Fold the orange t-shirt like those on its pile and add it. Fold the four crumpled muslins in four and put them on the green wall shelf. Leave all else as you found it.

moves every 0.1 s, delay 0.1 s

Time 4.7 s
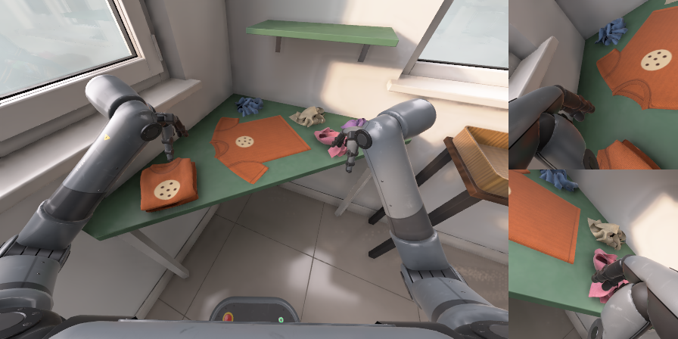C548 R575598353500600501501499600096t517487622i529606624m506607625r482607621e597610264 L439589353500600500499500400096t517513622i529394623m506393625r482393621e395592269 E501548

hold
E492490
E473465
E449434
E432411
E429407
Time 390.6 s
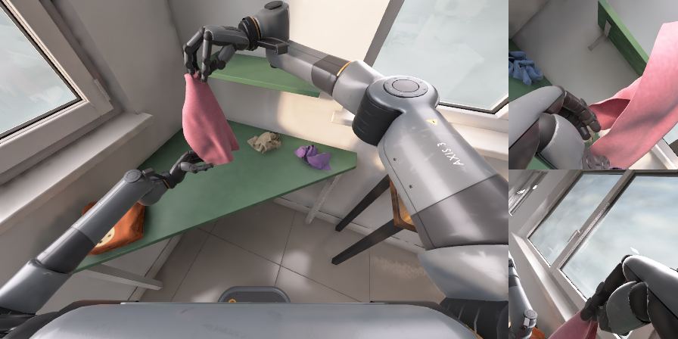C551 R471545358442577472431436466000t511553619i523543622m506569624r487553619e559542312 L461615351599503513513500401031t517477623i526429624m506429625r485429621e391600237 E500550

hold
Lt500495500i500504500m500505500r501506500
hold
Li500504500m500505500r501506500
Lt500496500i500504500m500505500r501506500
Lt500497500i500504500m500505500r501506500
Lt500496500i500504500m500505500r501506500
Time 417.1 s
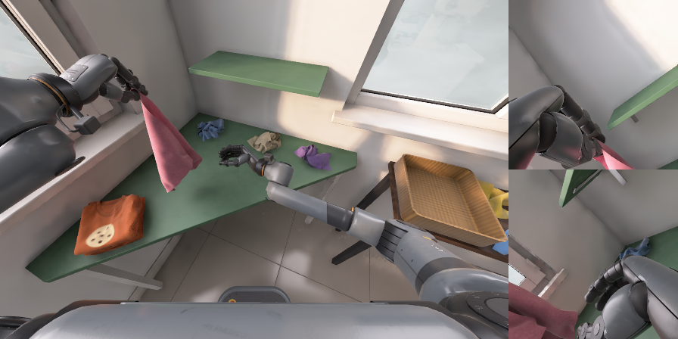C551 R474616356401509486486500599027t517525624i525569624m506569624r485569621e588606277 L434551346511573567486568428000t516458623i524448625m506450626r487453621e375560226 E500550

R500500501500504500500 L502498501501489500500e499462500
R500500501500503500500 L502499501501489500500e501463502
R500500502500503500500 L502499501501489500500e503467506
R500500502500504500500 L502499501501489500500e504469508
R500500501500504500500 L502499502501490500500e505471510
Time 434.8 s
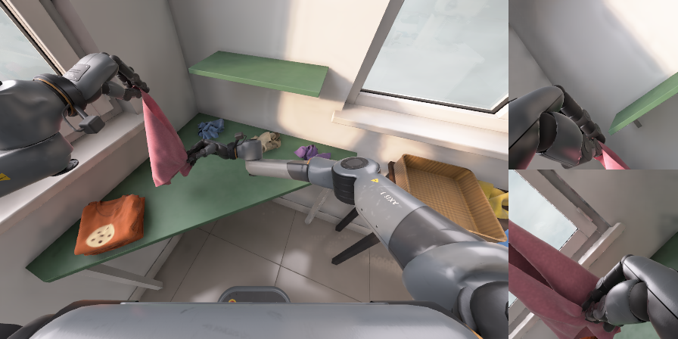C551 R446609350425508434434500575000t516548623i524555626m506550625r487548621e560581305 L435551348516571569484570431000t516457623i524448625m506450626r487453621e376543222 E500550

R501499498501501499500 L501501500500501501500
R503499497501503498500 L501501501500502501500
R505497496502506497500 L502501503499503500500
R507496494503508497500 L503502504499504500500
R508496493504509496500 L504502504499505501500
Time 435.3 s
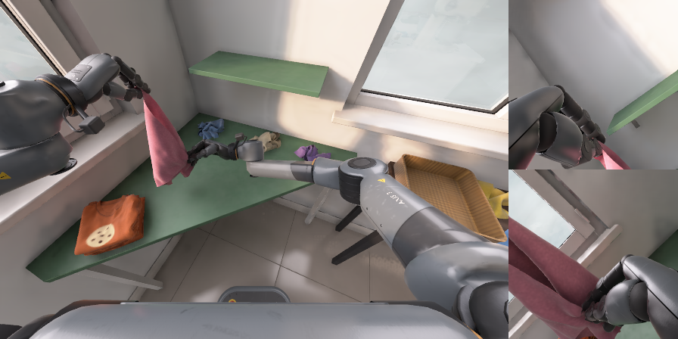C551 R448609349422512439439500579000t516548623i524555626m506550625r487548621e568581304 L435552349518572567481570431000t516457623i524448625m506450626r487453621e377541223 E500550

R509496492504510495500 L504503504500505501500
R509494491505510495500 L504503505500505501500
R509494491505510495500 L504503505499506500500
R508495491505510495500 L503503505499506500500
R508495491505510495500 L504504505499505501500
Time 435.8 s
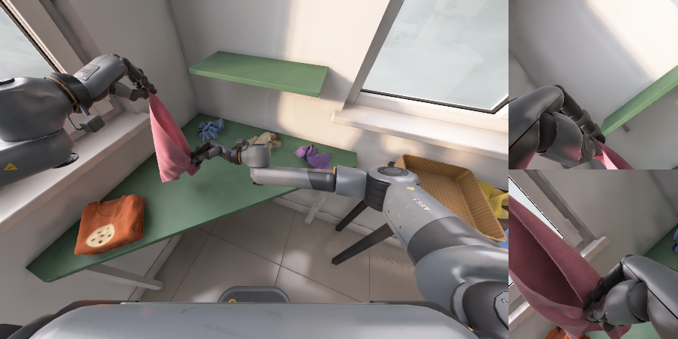C551 R452607345413524457455497589000t516548623i524555626m506550625r487548621e582585299 L438553352524573564473569432000t516457623i524449625m506450626r487453621e377539227 E500550

R508494490505510495500 L504504506499505501500
R508494490505510495500 L504504506499506500500
R509494491505510495500 L504504506499506500500
R508494490505510495500 L504504506500505501500
R508494490505510495500 L504504506500505501500
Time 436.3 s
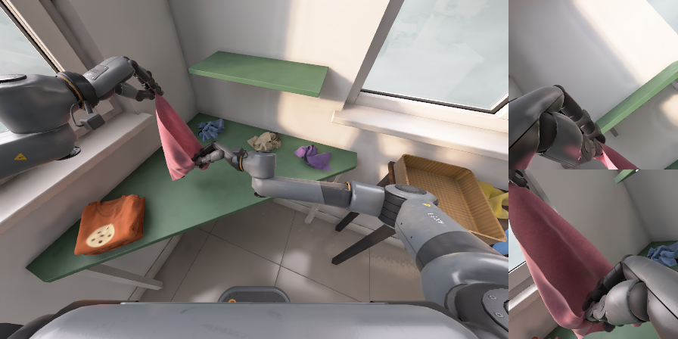C551 R457604341410536477472492596000t516548623i524555626m506550625r487548621e589592291 L440556355530574560465567434000t515457623i524449625m506449626r487453621e377538232 E500550

R508495490505510495500 L503504507499506501500
R508494489505510495500 L504505507499506501500
R508494489505510495500 L504505507499506500500
R508494489505511495500 L505505507499506500500
R507494489504511496500e500506494 L504505508499505501500
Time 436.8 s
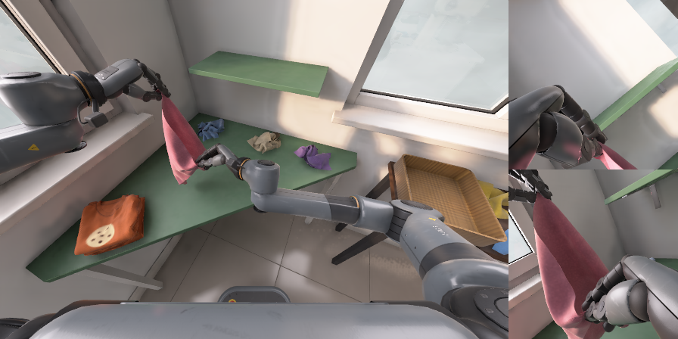C551 R461602336411546499490484598000t516548623i524555626m506550625r487548621e591598285 L442558358535575556458566437000t515457623i524449625m506449627r487453621e377537238 E500550

R506494490504509496500e499504497 L504504507500505501500e502496511
R506495492504508496500e498505497 L504504506500505501500e501497510
R506496492504508496500e496506497 L503504506499504500500
R506495491504509496500e495505498 L502504506499504500500
R506494491504510495500 L504506505499505501500
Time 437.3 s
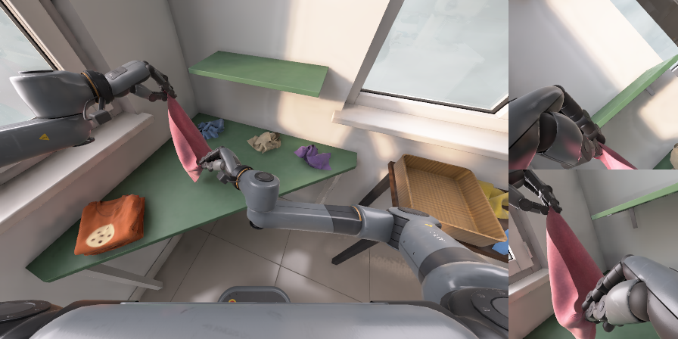C551 R465599332416552518506476597000t516548623i524555626m506550625r487548621e590600283 L444560362539576552452565441000t515457623i524449625m506449627r487453621e378536243 E500550

R506492491504510495500 L505507505499506501500
R506493491505510495500 L506507506499506500500
R506493492505511495500 L506507506499506500500
R506492492505511495500 L506508505499506501500
R505491492504511495500 L505508504499506501500
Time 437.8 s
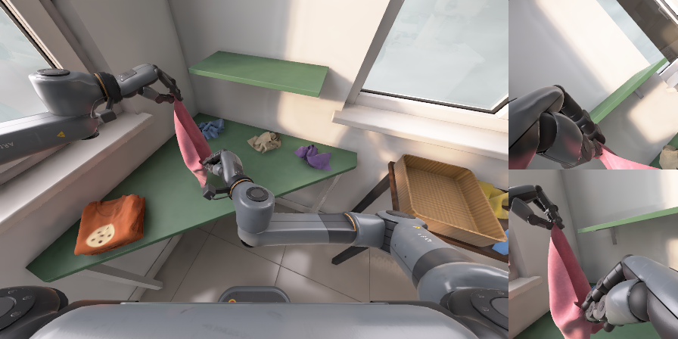C551 R469595328427556539522466591000t516548623i524555626m506550625r487548621e584604283 L446564365543578546445563445000t515457623i524449625m506449627r487453621e378540251 E500550

R505491492504511495500e482503506 L505508504499505501500
R505492492505511494500 L505508505499505501500
R505492493505510494500 L506508505499506501500
R504491494505510495500 L506508504499506500500
R505491494505511495500 L506508503500505500500
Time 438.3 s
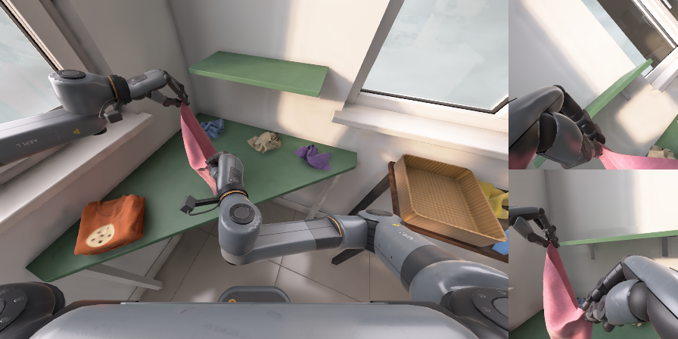C551 R473590324442558557536456582000t516548623i524555626m506550625r487548621e574606285 L449569367546579540438561450000t515457623i524449625m506449627r487453621e379545258 E500550

R505492494505511495500 L506508503500505501500
R504493494504510495500e479507497 L506507503499506501500
R504493495504510494500e478511491 L506507503499506501500
R505493495504510494500e479512489 L506507503499506501500
R505493494505511495500e479511488 L506506503499506501500
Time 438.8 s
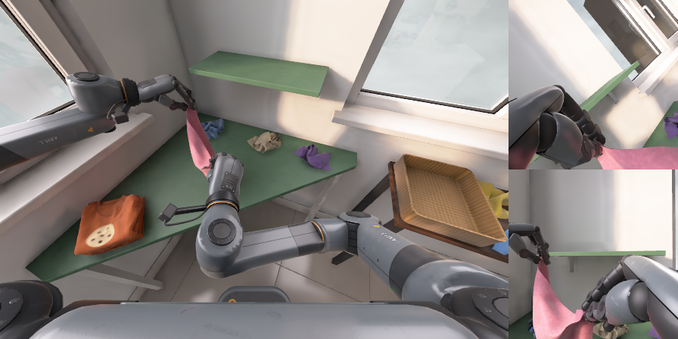C551 R476586322460557572546445570000t516548623i524555626m506550625r487548621e563610283 L453573369549580534433560456000t515457623i524449625m506449627r487453621e380548264 E500550

R505494495505511495500e480510488 L506507503499505501500
R504494496505511495500e481509488 L506507503499505501500
R504494496505511495500e482508488 L506507502499505501500
R504494496505510495500e483507488 L506506502499506500500
R504494496505510496500e485507487 L506506502500506500500e505501511
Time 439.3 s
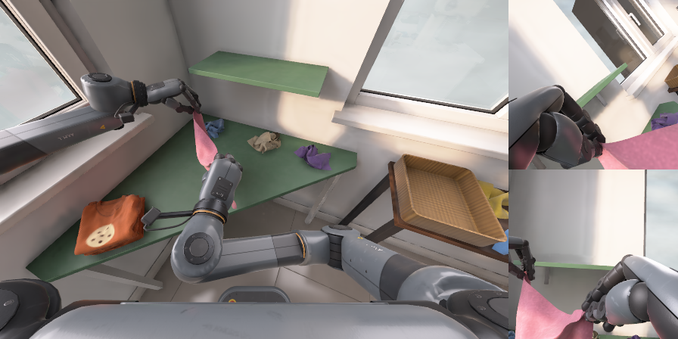C551 R479583319481553583553434554000t516548623i524555626m506550625r487548621e553615276 L456577370551581528428558462000t515457623i524449625m506449627r487453621e383551270 E500550

R504494497505509496500e486506487 L506505502500505501500e505500509
R503496497504508497500e489506488 L506503501499504501500
R503497498503506498500e492504490 L503503501
R502498499502504498500 L502502500500502500500
L501501500
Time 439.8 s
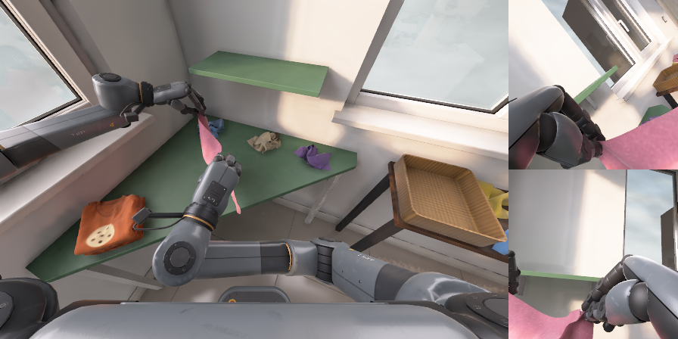C551 R481580318497547588556428541000t516548623i524555626m506550625r487548621e548617271 L458580371552582523425557467000t515457623i524449625m506449627r487453621e385551273 E500550

hold
hold
hold
hold
hold
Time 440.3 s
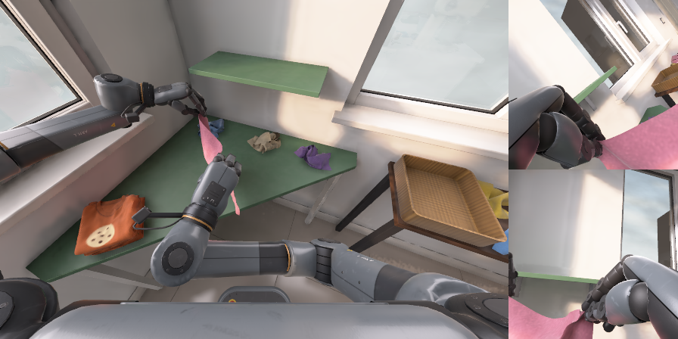C551 R481580318498547588555427540000t516548623i524555626m506550625r487548621e548617271 L458580371553582523425557468000t515457623i524449625m506449627r487453621e385552274 E500550

hold
hold
hold
hold
hold
hold
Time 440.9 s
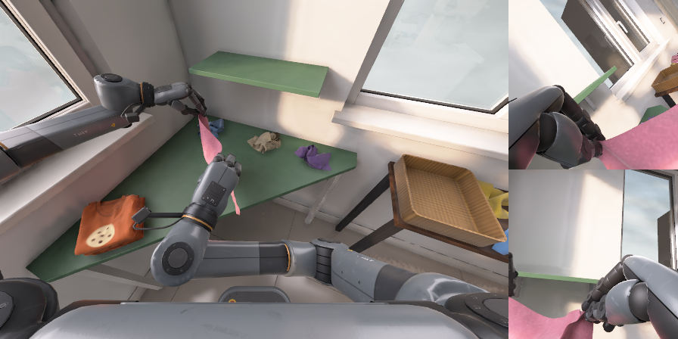C551 R481580318498547588555427540000t516548623i524555626m506550625r487548621e548617271 L458580371553582523425557468000t515457623i524449625m506449627r487453621e385552273 E500550

R501503501e501504493 L501503501
R503506502e503507488 L502507503
R506510502e506509484 L504511506
R507514503e509510480 L506514508
R509517504e511510479 L508517509
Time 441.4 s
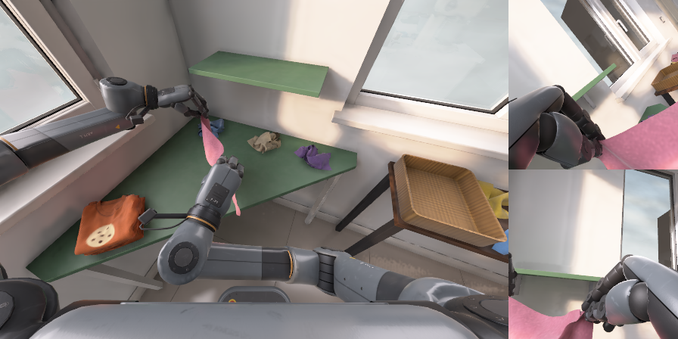C551 R483584319498547588555427540000t516548623i524555626m506550625r487548621e551621264 L460584373553582522425557468000t515457623i524449625m506449627r487453621e386554276 E500550

R510519505e514507485 L509518509
R511519505 L509519509
R512518506 L510518508
R513518506 L512518507
R514517506500500499500 L513517507
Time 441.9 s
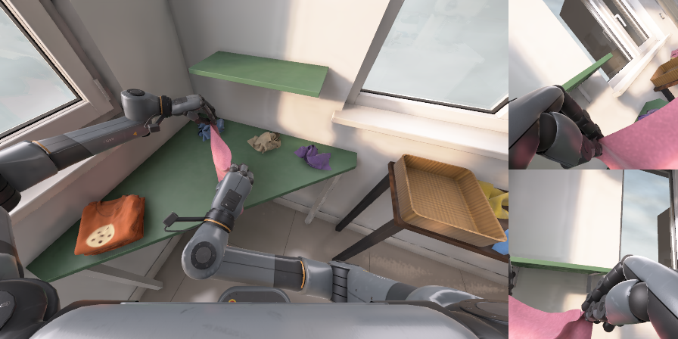C551 R489594322498547588555427541000t516548623i524555626m506550625r487548621e560623259 L465594378553582522425557468000t515457623i524449625m506449627r487453621e391560281 E500550

R515516506500500498500 L514517507501499499500
R515516506500500498500 L515516507
R516516506500501498500e517501490 L516516506500500499500
R517515506500501497500e515503484 L517515506
R517515507500500496500e517501487 L518516506501500499500
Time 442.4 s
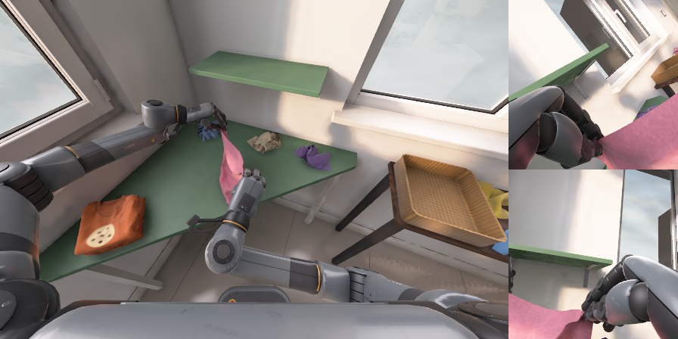C551 R498603326500547588552425540000t516548623i524555626m506550625r487548621e569624254 L473603382554581523426559467000t515457623i524449625m506449627r487453621e396567286 E500550

R517515507499499496500 L518515506
R517515507499500497500 L518515506501500499500
R517515506500500497500 L518515506501500499500
R517515507500500496500 L518515506
R517515507499500496500 L518514506501500499500
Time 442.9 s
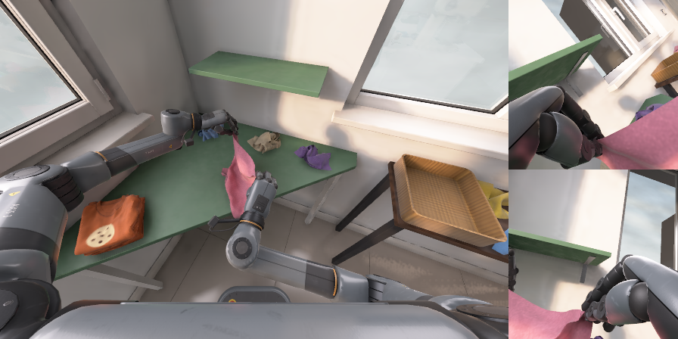C551 R507612330503548588546422541000t516548623i524555626m506550625r487548621e579622252 L483612385556580524427561468000t515457623i524449625m506449627r487453621e403573291 E500550

R517514507499500497500 L517514506
R516514506500499498500 L517514506500500499500
R517515506500499498500 L517514507500500499500
R517515507500500497500 L517514507
R517514507499500497500 L517514507501500499500
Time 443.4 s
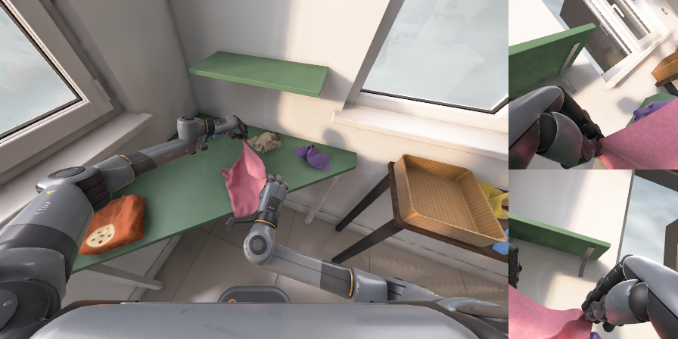C551 R516620334505548587542420542000t516548623i524555626m506550625r487548621e588619250 L492619389557578524428562469000t515457623i524449625m506449627r487453621e413579295 E500550

R517514507499500497500e515493501 L518514507
R517514507500499497500 L518514507
R517513507500499497500 L518513507
R518514507499500497500 L518514507501500500500
R517513507499500497500 L518513507501500499500
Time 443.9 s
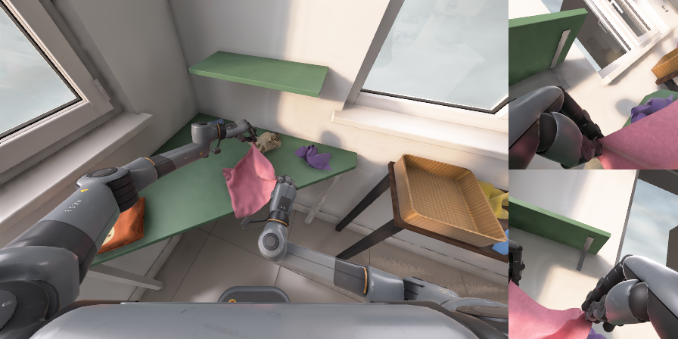C551 R526627338506549587537418544000t516548623i524555626m506550625r487548621e595615250 L502627393558578525429563469000t515457623i524449625m506449627r487453621e425584299 E500550

R516512507 L516511507
R514510506500499498500 L513510506
R510508504 L510508504
R507505502500500499500 L507504502
R503502501 L503502501
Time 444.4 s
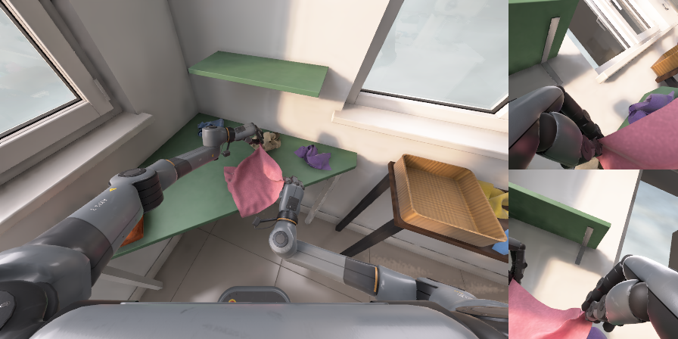C551 R533632341507549587534417544000t516549623i524555626m506550625r487548621e599613249 L508632396559577525429564469000t515457623i524449625m506449627r487453621e436586300 E500550

hold
L500500500
R500500500
hold
hold
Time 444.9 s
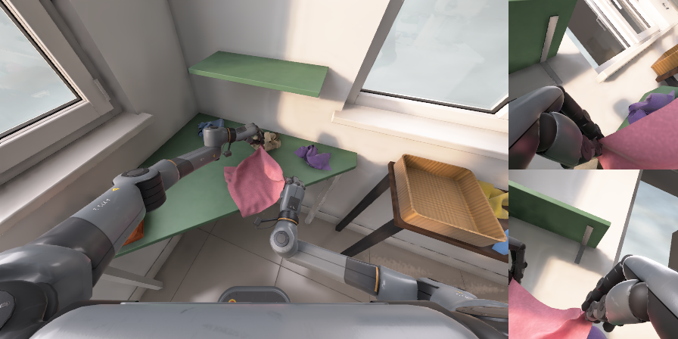C551 R533632341508549587534417544000t516549623i524555626m506550625r487548621e599613249 L509632396559577525429564469000t515457623i524449625m506449627r487453621e437586301 E500550

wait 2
R502501500 L501500502500499499500
R504501502 L503501504499497499500
R507502503499501501500 L506503505498495499500
R509503504499502502500 L508503507497494498500
R511504505499502503500 L509503509496493498500
R512504506499502503500 L509503510496492498500
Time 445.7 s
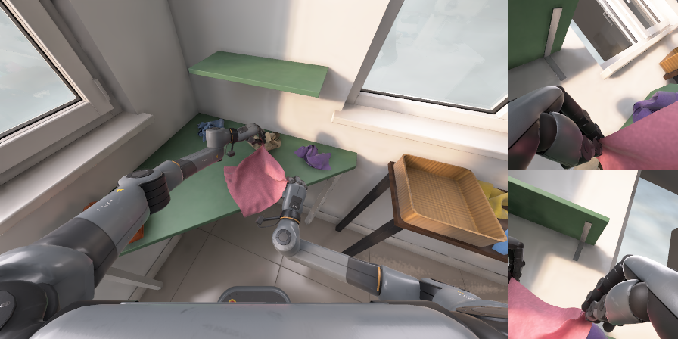C551 R536634343508550586537418544000t516549623i524555626m506550625r487548621e601612248 L511633399559576527434564462000t515457623i524449625m506449627r487453621e441588301 E500550

R511504505499502502500 L510504510496492498500
R509504504499501502500e504496502 L509504508496493498500
R508503503499501501500 L506502506497495499500
R506502503499501501500 L503501505499496499500
hold
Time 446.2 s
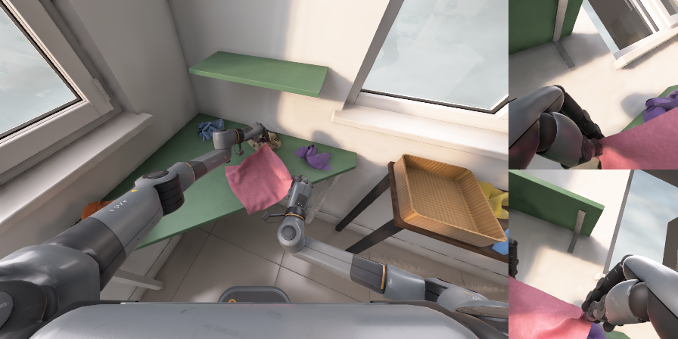C551 R541636345508552585541421545000t516549623i524555626m506550625r487548621e602611249 L515635404558576528441563450000t515457623i524449625m506449627r487453621e448588301 E500550

L500501501500499500500
L500500500
hold
hold
hold
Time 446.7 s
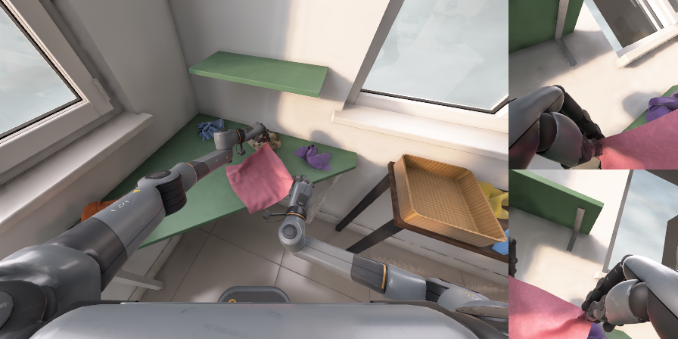C551 R542636345508553585541421545000t516549623i524555626m506550625r487548621e602611249 L515636404558576529442563449000t515457623i524449625m506449627r487453621e449589301 E500550

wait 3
R497496499 L498497499
R494493497 L494493497499500501500
R491488496500500501500 L489488496499501501500
R487485494500500502500 L486485494500502502500
R485482493 L484482493500502502500
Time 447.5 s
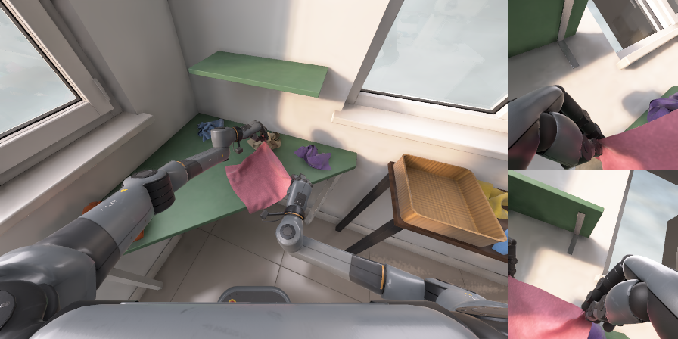C551 R538631344507553585542422545000t516549623i524555626m506550625r487548621e601612248 L512631402556578528440562449000t515457623i524449625m506449627r487453621e438587301 E500550

R483479492500501502500 L482480492500502502500
R482478493 L481479492500502502500
R482478493500500502500 L481479492499502502500
R482479492501500502500e490505506 L481478492499503502500
R483479492501500502500 L481478492499503502500
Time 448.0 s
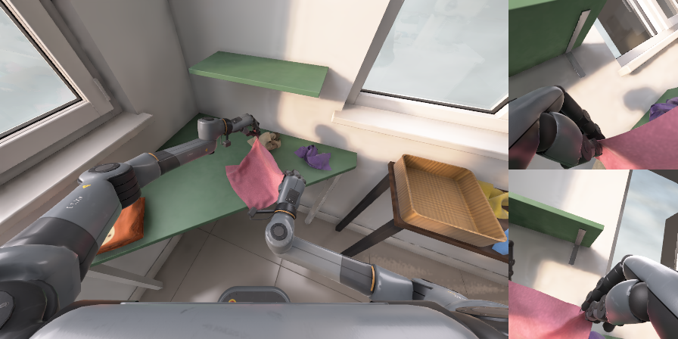C551 R528620339506553585545423545000t516549623i524555626m506550625r487548621e596615250 L502620398554580526436559452000t515457623i524449625m506449627r487453621e421579300 E500550

R483478493500500502500 L481478492499502502500
R483478493500500502500 L481479492500502502500
R482478492500500502500 L481478492500503503500
R482479492500501502500 L481479492499503503500
R482478493500501502500 L481478493499502502500
